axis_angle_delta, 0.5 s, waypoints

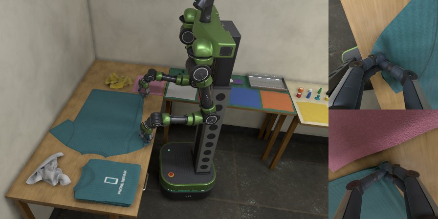R 385 -290 777, 0 0 -100, -88 47 0, 0, tips 0 -5 141, 12 8 145, -12 7 144. L 362 216 777, 0 0 -100, 90 -44 0, 0, tips 0 0 140, 12 -4 144, -12 -4 144. Base. Camera 360 1441 2113, -7 -76 -65, -100 5 5

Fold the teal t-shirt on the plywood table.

right position: 0.3 -0.1 1.0; rotation: -0.32 -0.94 -0.11 0.1; gripper: 0.0; thumb: 0.0 1.4 -0.7; index: 0.0 -1.4 -0.6; middle: 0.0 -1.4 -0.6
left position: 0.6 -0.1 1.6; rotation: 0.03 -0.67 -0.74 0.2; thumb: 0.0 -1.2 -0.7; index: 0.0 1.1 -0.6; middle: 0.0 1.1 -0.6
